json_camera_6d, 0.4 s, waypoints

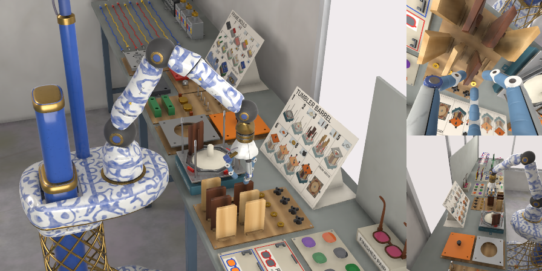R 135 137 2035, -1 85 53, -31 -50 81, 34, tips 0 -25 147, 22 13 146, -22 13 147. Base. Camera 1349, 0 -85 -53
{"arm": {"position": [0.135, 0.137, 2.035], "rotation": [-0.950, 0.160, -0.269, -0.313, -0.502, 0.806], "gripper": 0.034, "thumb": [0.000, -0.025, 0.147], "index": [0.022, 0.013, 0.146], "middle": [-0.022, 0.013, 0.147]}, "base": [0.000, 0.000, 0.000]}

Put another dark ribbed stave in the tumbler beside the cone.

{"arm": {"position": [0.135, 0.164, 2.052], "rotation": [-0.950, 0.166, -0.265, -0.313, -0.500, 0.808], "gripper": 0.034, "thumb": [0.000, -0.025, 0.147], "index": [0.022, 0.013, 0.146], "middle": [-0.022, 0.013, 0.147]}, "base": [0.000, 0.000, 0.000]}
